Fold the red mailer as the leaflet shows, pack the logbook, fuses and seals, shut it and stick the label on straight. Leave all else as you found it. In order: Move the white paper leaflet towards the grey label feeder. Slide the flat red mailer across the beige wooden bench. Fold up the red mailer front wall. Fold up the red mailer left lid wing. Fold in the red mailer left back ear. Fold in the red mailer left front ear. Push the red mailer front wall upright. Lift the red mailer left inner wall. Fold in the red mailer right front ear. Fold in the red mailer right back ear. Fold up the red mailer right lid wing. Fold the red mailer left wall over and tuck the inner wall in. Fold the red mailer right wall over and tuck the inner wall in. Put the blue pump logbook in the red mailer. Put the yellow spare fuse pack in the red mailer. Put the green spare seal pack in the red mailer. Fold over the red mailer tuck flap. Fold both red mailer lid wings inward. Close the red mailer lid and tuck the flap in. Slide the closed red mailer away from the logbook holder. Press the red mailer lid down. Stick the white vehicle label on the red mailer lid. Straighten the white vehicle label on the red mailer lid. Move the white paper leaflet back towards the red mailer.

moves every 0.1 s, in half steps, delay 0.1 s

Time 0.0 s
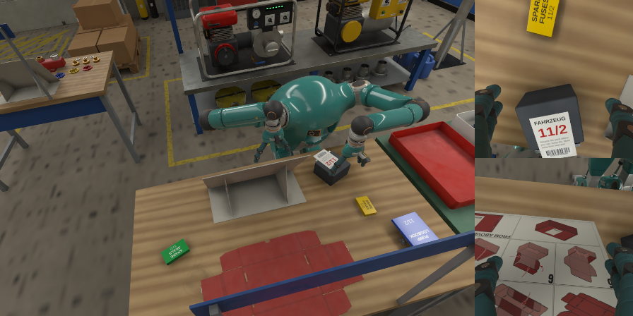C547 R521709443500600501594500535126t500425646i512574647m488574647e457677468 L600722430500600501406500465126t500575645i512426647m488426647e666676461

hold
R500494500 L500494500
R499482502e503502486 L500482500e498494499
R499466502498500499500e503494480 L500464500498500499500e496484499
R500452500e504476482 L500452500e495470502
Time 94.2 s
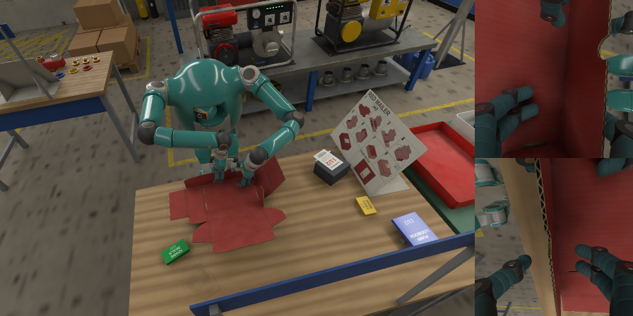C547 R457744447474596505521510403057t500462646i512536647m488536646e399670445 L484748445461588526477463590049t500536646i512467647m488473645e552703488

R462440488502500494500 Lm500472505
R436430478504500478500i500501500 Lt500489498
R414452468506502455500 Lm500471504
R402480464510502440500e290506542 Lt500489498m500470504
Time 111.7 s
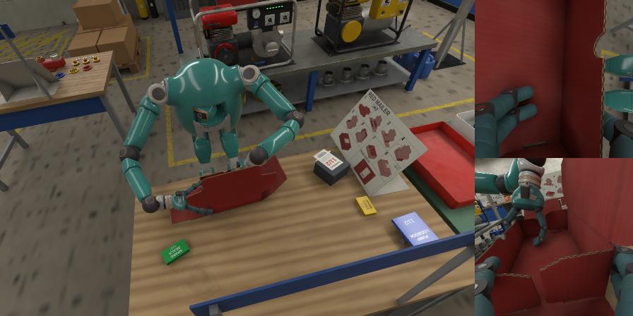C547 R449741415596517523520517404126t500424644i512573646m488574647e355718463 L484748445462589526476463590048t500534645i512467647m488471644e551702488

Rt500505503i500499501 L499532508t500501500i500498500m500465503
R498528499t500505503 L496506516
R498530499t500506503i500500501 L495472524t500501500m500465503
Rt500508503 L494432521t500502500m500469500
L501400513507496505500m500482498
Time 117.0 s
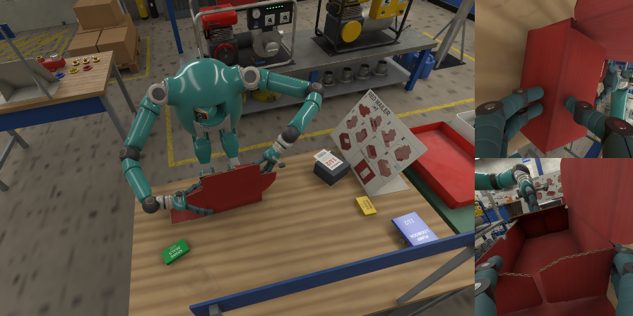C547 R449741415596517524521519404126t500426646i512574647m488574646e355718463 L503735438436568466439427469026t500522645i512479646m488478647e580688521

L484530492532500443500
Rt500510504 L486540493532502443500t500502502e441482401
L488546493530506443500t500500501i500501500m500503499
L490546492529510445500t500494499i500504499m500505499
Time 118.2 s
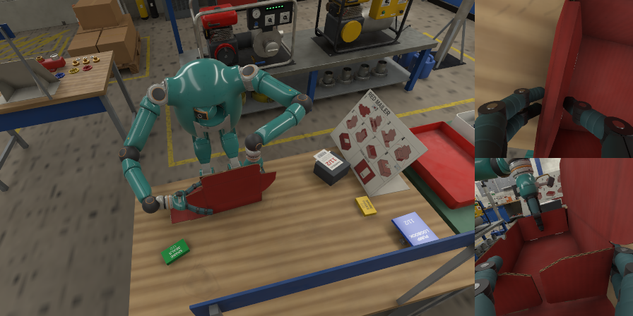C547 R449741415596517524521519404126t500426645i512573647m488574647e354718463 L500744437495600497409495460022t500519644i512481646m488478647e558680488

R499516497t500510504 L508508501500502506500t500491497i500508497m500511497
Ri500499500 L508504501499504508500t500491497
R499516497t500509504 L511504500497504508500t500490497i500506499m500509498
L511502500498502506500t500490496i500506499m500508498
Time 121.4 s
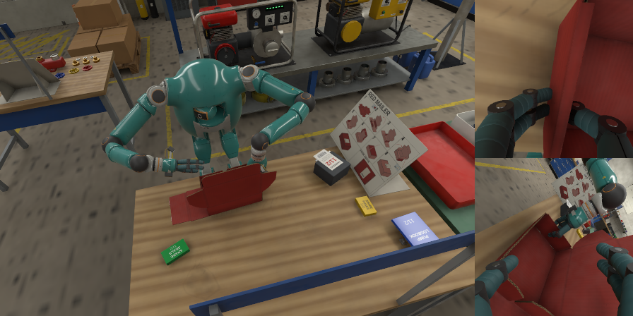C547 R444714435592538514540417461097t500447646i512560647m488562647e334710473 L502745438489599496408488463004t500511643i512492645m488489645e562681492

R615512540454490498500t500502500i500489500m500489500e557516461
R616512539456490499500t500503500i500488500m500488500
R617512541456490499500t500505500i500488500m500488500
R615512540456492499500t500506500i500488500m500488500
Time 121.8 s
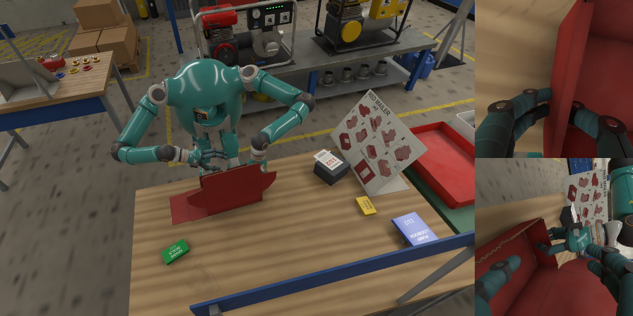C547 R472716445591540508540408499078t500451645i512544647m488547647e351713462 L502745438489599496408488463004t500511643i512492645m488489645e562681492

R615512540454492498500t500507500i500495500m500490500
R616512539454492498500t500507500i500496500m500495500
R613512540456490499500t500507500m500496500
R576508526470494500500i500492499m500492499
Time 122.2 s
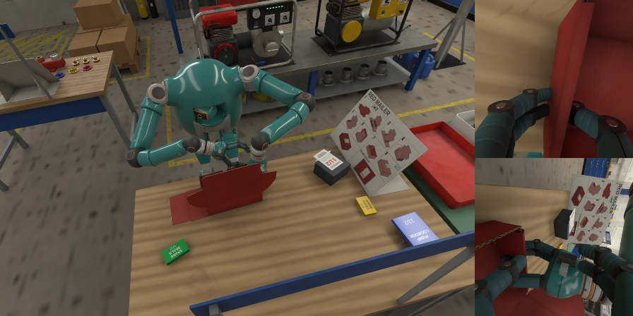C547 R494717453592539502537412528064t500458645i512538647m488538647e366716457 L502745438489599496408488463004t500511643i512492645m488489645e562681492

R529504509t500501500i500499500m500498500
Rt500506500i500496500m500497500
Rt500502500i500502500m500503500
Ri500502500m500502500
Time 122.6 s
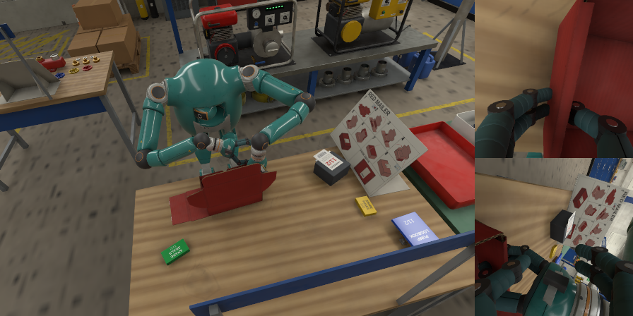C547 R501718456592539500536415537054t500463645i512534646m488534646e376718455 L502745438489599496408488463004t500511643i512492645m488489645e562681492

hold
R500500500t500499500
R499498502 Lt500479489i500511496
hold
hold
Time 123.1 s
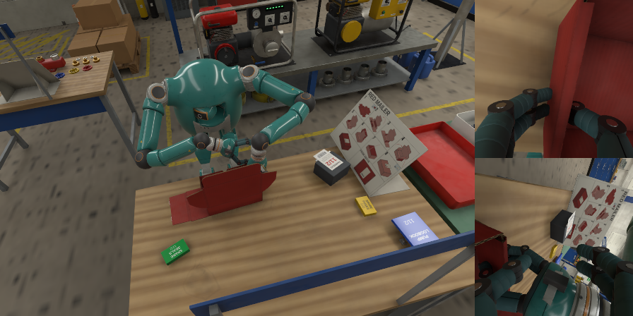C547 R501718456592539500536414537056t500463645i512536646m488536646e376718455 L502745438489599496408488463004t500511643i512491645m488489646e562681492

R501502498
R510512495500498500500
R517524494500496500500
R517530495
R510530497500498500500
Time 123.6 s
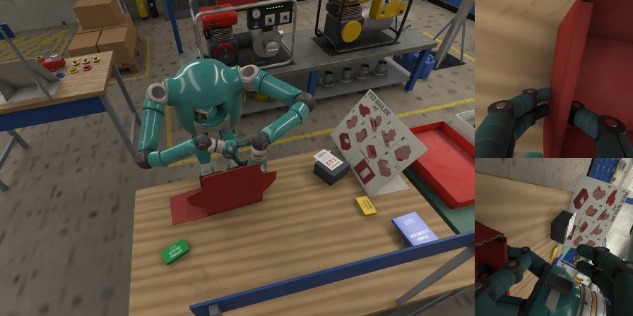C547 R503720455592539501536414537056t500463645i512536646m488536646e377718456 L502745438489599496408488463004t500511643i512491645m488489646e562681492

R504520500
hold
hold
hold
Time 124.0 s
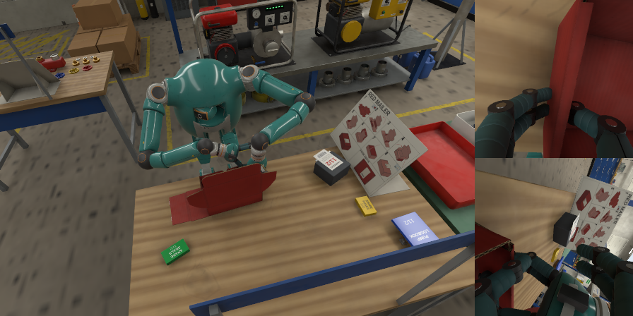C547 R504724455592539502535414538056t500463645i512536646m488536646e378720456 L502745438489599496408488463004t500511643i512491645m488489646e562681492

R501506498
R501512498
R500516500
R500520500t500497500
R500524500t500494500
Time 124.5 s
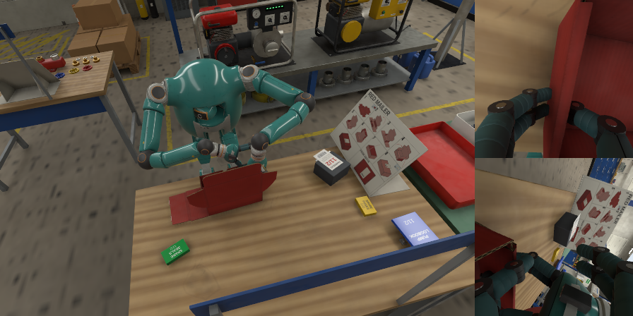C547 R504725455592539501535415538052t500467645i512536646m488536646e378721457 L502745438489599496408488463004t500511643i512491645m488489646e562681492

R500528500t500491501
R499530502t500488502
R499534502t500485502
R501536503t500481502
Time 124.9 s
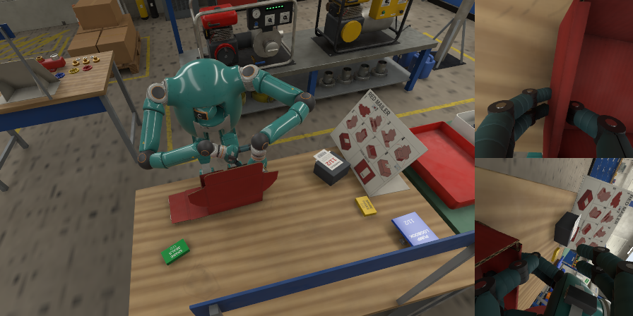C547 R504726455592538501535415539046t500473643i512536646m488536646e377721457 L503745438489599495408488463004t500511643i512491645m488489646e562681492

R501538503t500478503
R501538503t500474503
R499540502t500471503
R499540502t500467502
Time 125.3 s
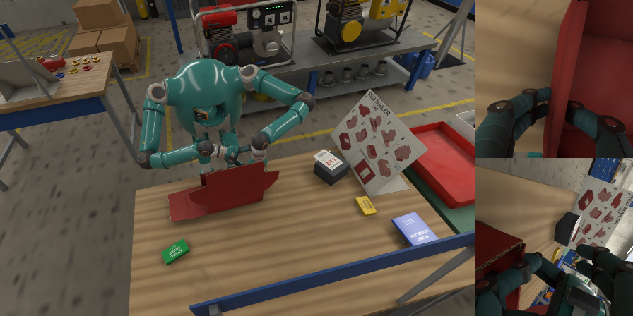C547 R504727455593538501534415540043t500476643i512536646m488536646e377722457 L503745438489599495408489463004t500511643i512491645m488489646e562681492

R499542502t500464502
Rt500462501
R499544502t500459501
Rt500457500
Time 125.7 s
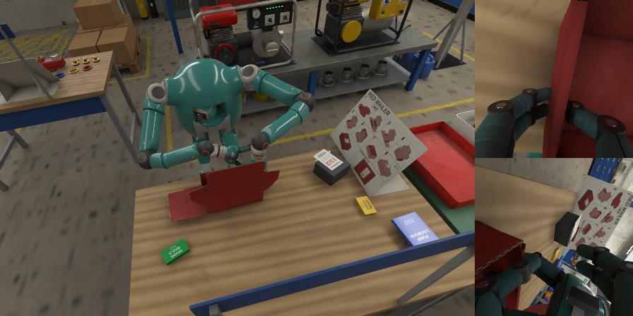C547 R504727455593538501534415540044t500475643i512536646m488536646e377722457 L503745438490599495408489463004t500511643i512491645m488489646e562681492

Rt500455499
Rt500455497
Rt500455496
Rt500455496
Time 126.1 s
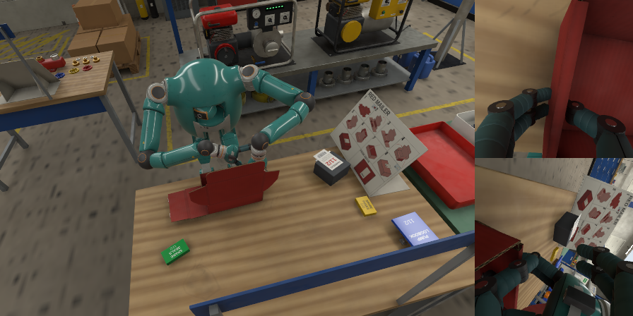C547 R504726455593537500534415541048t500471645i512536646m488536646e377722457 L503745438490599495408489463004t500511644i512491645m488489646e562681492

hold
R499550497
Rt500457496 L501502496500500500500
hold
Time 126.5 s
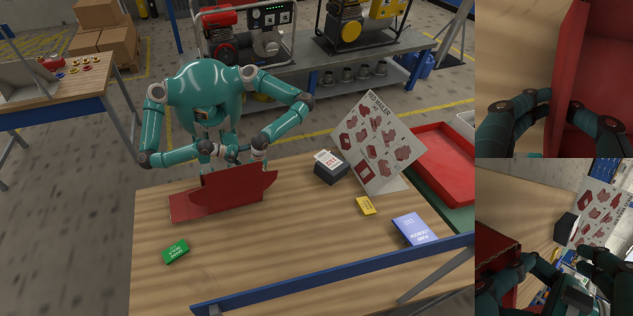C547 R504726455593538500534415541051t500468645i512536646m488536646e377721457 L503745438490599495408489463004t500511644i512491645m488489645e562681492

hold
Lt500478487i500510496
R499550497 Lt500484491i500507497m500510496
R499542497508500503500 Lt500495498i500502499m500503499
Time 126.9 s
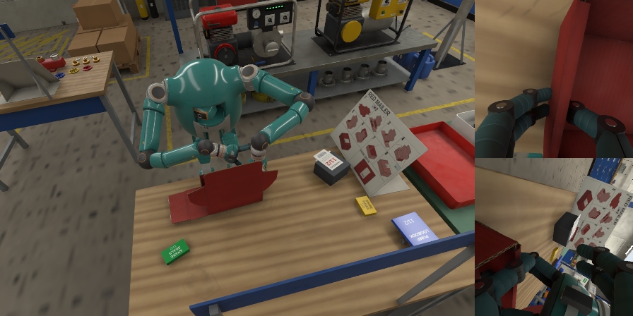C547 R504726455593537500534415541052t500468645i512536646m488536646e377721457 L503745438490599495408489463004t500512644i512492645m488489645e562681492

R501534498 Lt500501500i500499500m500499500
R501528496506500502500 Lt500502500i500498500m500498500
R500522496504500501500 Lt500503499i500497500m500497500
R500518494 Lt500504499i500494500m500495500
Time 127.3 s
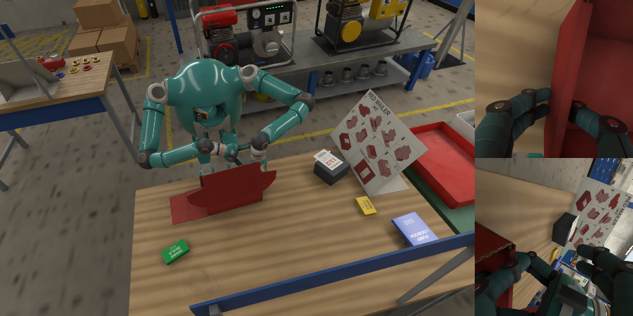C547 R504724456593538501534415541059t500460645i512536646m488536646e377721457 L503745438490599495408489463009t500515645i512490645m488488645e562681492

R501512492t500468496 Lt500508500i500490501m500492500
R499502491502502501500t500472496 Lt500507501m500493501
R495492492t500478496 Lt500504501i500494501m500495501
R489482494506502502500t500485497
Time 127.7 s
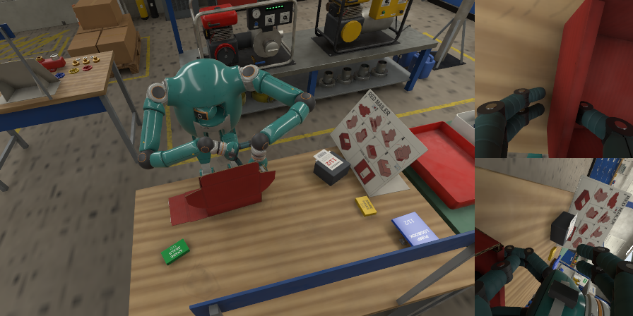C547 R504722456593538501534415541074t500446645i512536646m488536646e378720456 L503745437490599495408489463025t500522645i512481646m488480646e562681492

R479476492t500493499 L500494500i500498501
R459478489t500502500 L499462504499502502500
R435482487t500515502 L495430507t500498500
R411482482501500498500t500522502 L495420509t500499500
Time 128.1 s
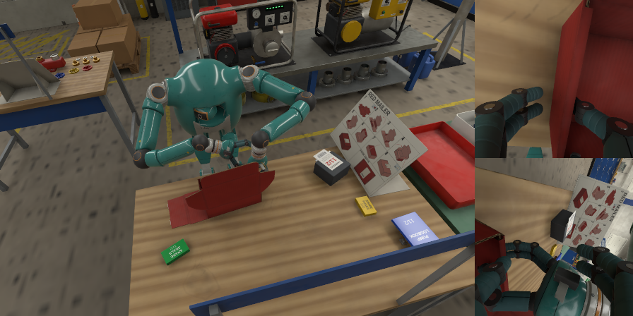C547 R498717453592539501536415538080t500439644i512536646m488536646e374716455 L503739437489599495408488463028t500524645i512478646m488479646e562680492

R392484475503502497500t500519501 L495428509502496501500
R389492465517508500500t500512500 L488448508506478502500
R392498458535518502500 L477470511509458505500
R398506452552528504500 L469490514510442508500
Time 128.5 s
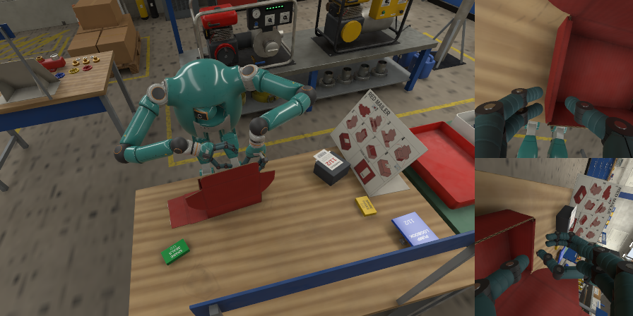C547 R473714446592539499538411525058t500461646i512536646m488536646e348709462 L500725440488599496415487449027t500523645i512478647m488479646e562672492

R404514448562532506500 L466500517512434509500
R409516445566534505500t500501500 L464504517511430510500e492496493
R410516443568536506500 L462504516511428510500
R410516443567536508500 L463504518513428511500
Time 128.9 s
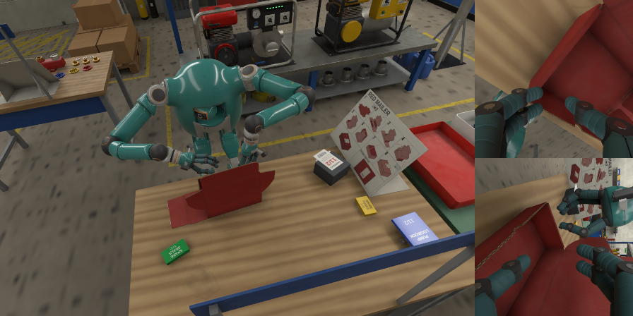C547 R455717435590544497542412478057t500462646i512536646m488536646e337705468 L493725443484599496446488417027t500523645i512478647m488479646e561672491

R410514443566536507500e465466521 L463506518513428511500
R408516445566536507500e470466519 L464506517512430509500
R405520446564534506500e477472517 L462506516512430509500
R401528451556530506500e480482518 L459516513511434510500
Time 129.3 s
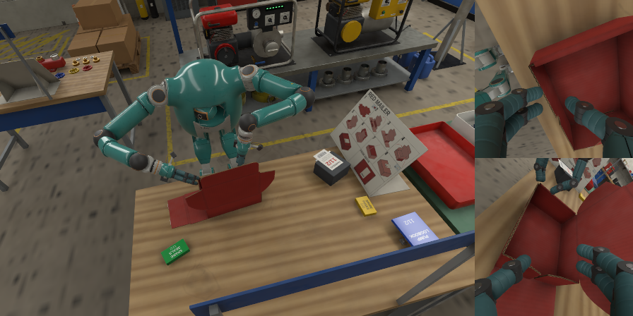C547 R435721423586551497534438429057t500462646i512536646m488536646e329699473 L485725447479598495496494400027t500523645i512478647m488479646e560672490

R397538456551526506500e483490517 L462526511510444508500
R397544462545524506500e486496514 L476520506507468505500
R398544464541522504500e490496511
R397542466539522504500e494494504 L500500500500498500500
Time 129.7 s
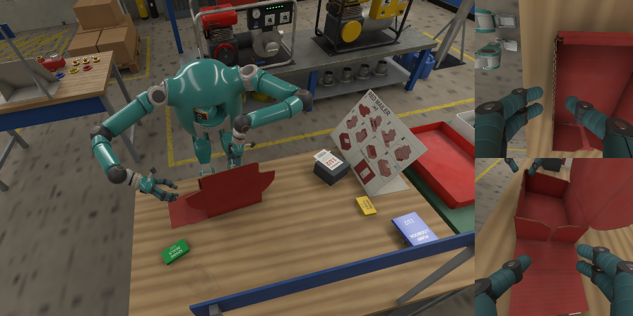C547 R410731413583555501519474405057t500462646i512536646m488536646e325696477 L478729448477597493528500404027t500523645i512478647m488479646e558674488

R403544468537520505500
R426546475528516504500
R453550483520510503500
R479558492510504502500
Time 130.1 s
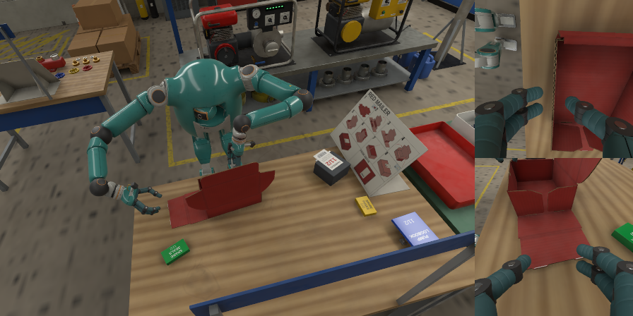C547 R394739407582557503508495400057t500462646i512536646m488536646e325696477 L478729449477597493529500404027t500523645i512478647m488479646e558674488

R499558497
R504536501
R502514501
hold
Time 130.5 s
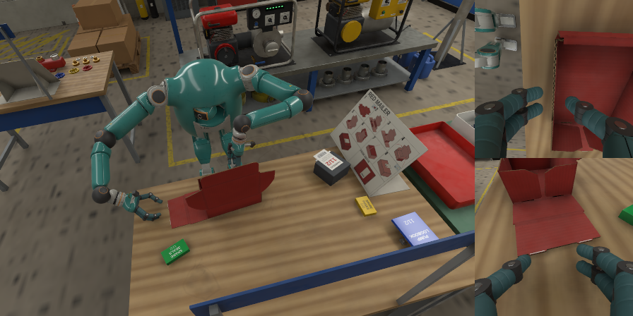C547 R393749407582557504507497400057t500462646i512536646m488536646e328702476 L478729448477597493529500404027t500523645i512478647m488479646e558674488

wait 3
R500498500 L499500502
L501498503
L501498503
hold
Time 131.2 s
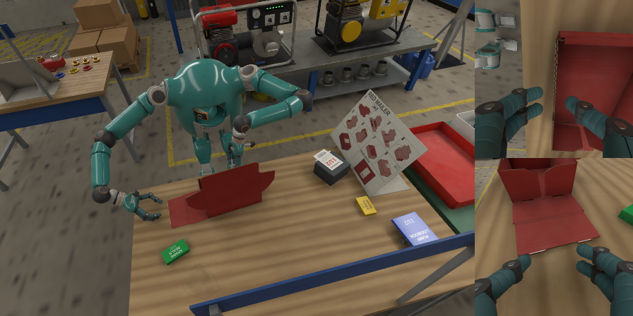C547 R393749407582557504507497400057t500462646i512536646m488536646e328702476 L478729449477597493529500404027t500523645i512478647m488479646e558674488

hold
hold
L496520488500496500500t500495500i500505500m500504500
L492540480500494500500
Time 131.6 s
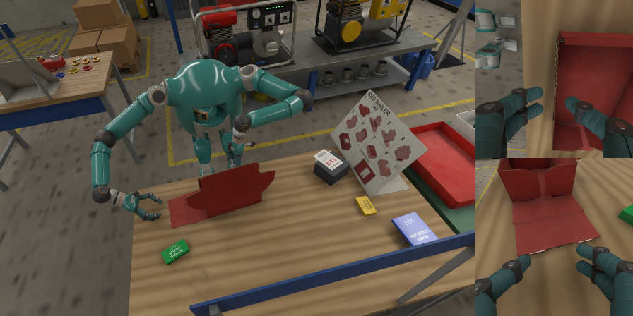C547 R393749407582557504507497400057t500462646i512536646m488536646e328702476 L478729449477597493529500404027t500523645i512479647m488479646e558674488

L493550485t500495500i500505500m500504500
L496546494t500495500i500505500m500504500
L500530500i500504500m500504500
Lt500499500i500502500m500501500
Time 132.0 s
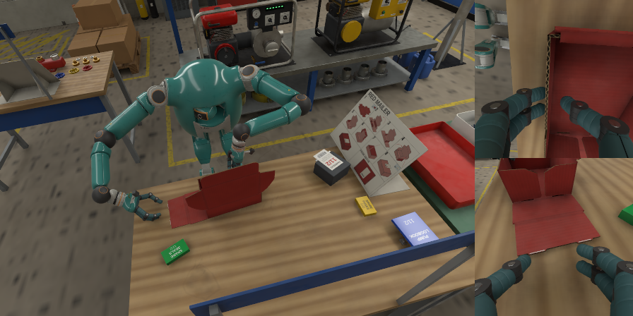C547 R393749407582557504507497400057t500462646i512536646m488536646e328702476 L477739446477597493531500405014t500515645i512485647m488484646e556680486

Lt500494497i500505498m500505498
Lt500489495i500509496m500508497
Lt500489496i500509497m500508497
Lt500494498i500505498
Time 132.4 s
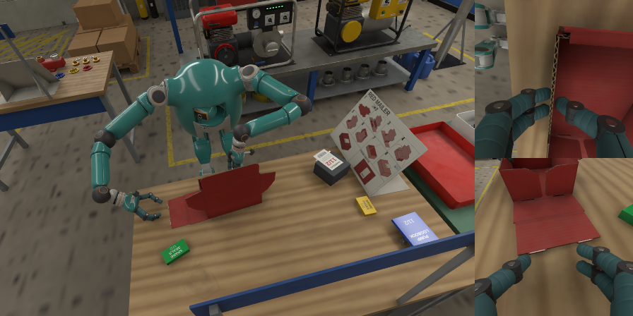C547 R393749407582557504507497400057t500462646i512536646m488536646e328702476 L477739446477597492531500405001t500508642i512491644m488490644e556680487

Lt500497499i500503499m500503499
Lt500490495i500509496m500508497
Lt500485492i500513494m500513495
Lt500485492i500513494
Lt500484492i500514494m500513495
hold
Lt500484491m500513494
Li500515494m500514494
hold
L502498501499500502500
L511488506495504513500
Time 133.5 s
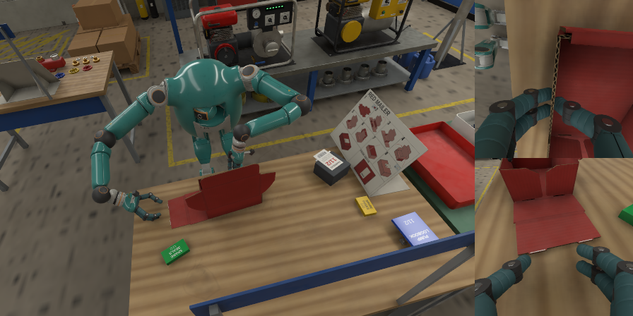C547 R393749407582557504507497400057t500462646i512536646m488536646e328702476 L478739446477597492531500405000t500506643i512492645m488492645e556680487

L520480516494508523500
L521484535494510521500
R500500506500502500500 L514492548497510514500
R493500530500506500500 L506496534497508508500e524494528
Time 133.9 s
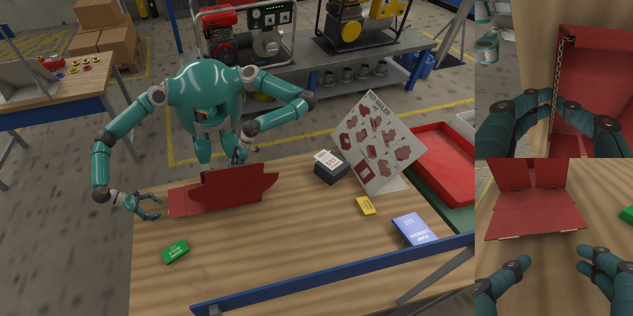C547 R393749408582557504507497400057t500462646i512536646m488536646e327702476 L481736453463593491525500403000t500506643i512493645m488492645e566680497

R489500553500510500500 Le508492512
R497502548
R514502526500504500500
R534504512
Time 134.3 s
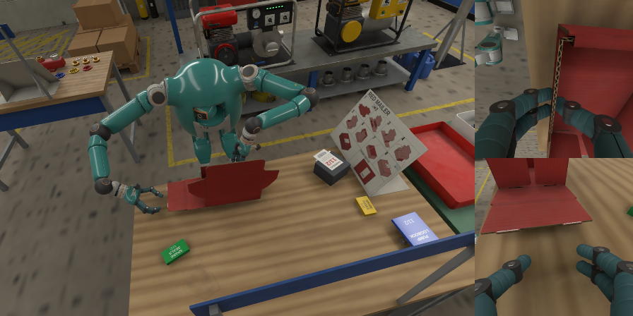C547 R392749416582557500502497400057t500462646i512536646m488536646e321698484 L481736454462592491523500403000t500507643i512493645m488492645e567679498

R545502506
R551502506
R549502505e510502485 L498502499501500498500
R531502503 L492508497502500490500
